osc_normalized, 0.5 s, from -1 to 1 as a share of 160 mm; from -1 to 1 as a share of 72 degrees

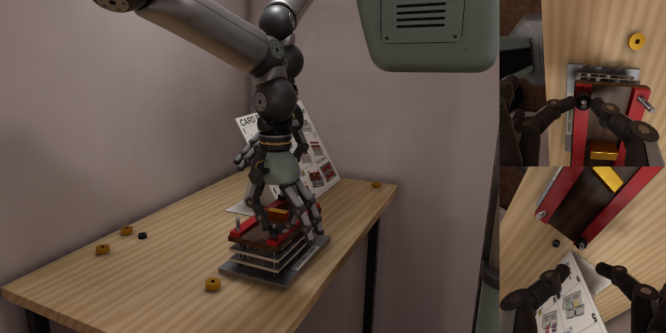R 371 -150 981, 8 -8 -99, 72 70 0, 31, tips 0 -25 145, 23 102 129, 0 23 146, -23 100 131. L 292 49 921, -1 2 -100, 100 -2 -1, 15, tips 0 18 145, 23 -80 144, 0 -15 146, -23 -80 144. Base. Camera -42 741 1250, 47 -84 -27, -88 -48 -2

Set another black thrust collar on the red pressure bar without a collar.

[0.000, 0.000, 0.000, 0.000, 0.000, 0.000, 0.50, 0.000, 0.000, 0.000, 0.000, 0.000, 0.000, 0.000, 0.000, 0.000, 0.000, 0.000, 0.000, 0.002, 0.001, -0.051, 0.000, 0.000, 0.000, 0.99, 0.000, 0.018, 0.003, 0.000, 0.000, 0.000, 0.000, -0.033, 0.012, 0.000, 0.000, 0.000, 0.000, 0.000, 0.000]
